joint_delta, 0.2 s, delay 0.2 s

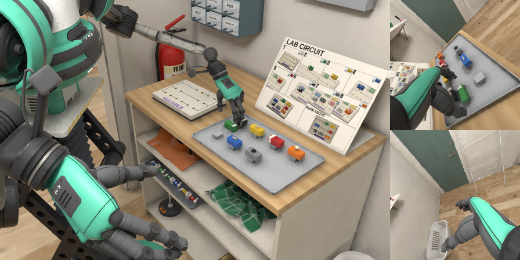R joints -8 17 57 140 48 -91 69, 347 -446 425, 71 49 -51, 43 -87 -23, 96, tips 15 -12 123, 21 106 124, 4 106 125, -13 107 122, -28 104 102. L joints -1 55 -17 86 85 -45 -59, 418 372 68, 6 5 -100, -67 74 0, 82, tips 15 2 124, 24 -95 126, 6 -95 125, -10 -40 66, -21 -39 60. Torso joints 406. Base. Camera 434 -776 766, -10 83 -56, 99 11 -2

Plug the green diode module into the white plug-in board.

R500500501501501500500500 L542444475417497503446481t500486501i500510500m500509500r500500499l500500499 B500500500
